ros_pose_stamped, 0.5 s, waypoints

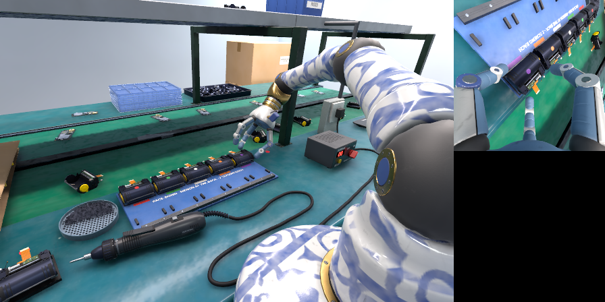R 561 -227 58, 2 64 -77, 89 33 31, 79, tips 0 -48 147, 41 23 146, -41 24 147. Base. Camera 41 283 399, 69 -57 -44, -63 -78 3
pose: {position: {x: 0.5612, y: -0.2269, z: 0.0578}, orientation: {x: -0.495, y: -0.799, z: -0.297, w: 0.170}}
gripper: {position: 0.0790}
thumb: {thumb_x: 0.0000, thumb_y: -0.0478, thumb_z: 0.1467}
index: {index_x: 0.0411, index_y: 0.0233, index_z: 0.1465}
middle: {middle_x: -0.0411, middle_y: 0.0240, middle_z: 0.1469}
base: {forward: 0.0000, left: 0.0000, turn_left: 0.000}

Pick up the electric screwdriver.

pose: {position: {x: 0.5342, y: -0.1646, z: 0.1048}, orientation: {x: -0.644, y: -0.672, z: -0.279, w: 0.235}}
gripper: {position: 0.0801}
thumb: {thumb_x: 0.0000, thumb_y: -0.0483, thumb_z: 0.1467}
index: {index_x: 0.0420, index_y: 0.0236, index_z: 0.1465}
middle: {middle_x: -0.0418, middle_y: 0.0243, middle_z: 0.1469}
base: {forward: 0.0000, left: 0.0000, turn_left: -0.001}
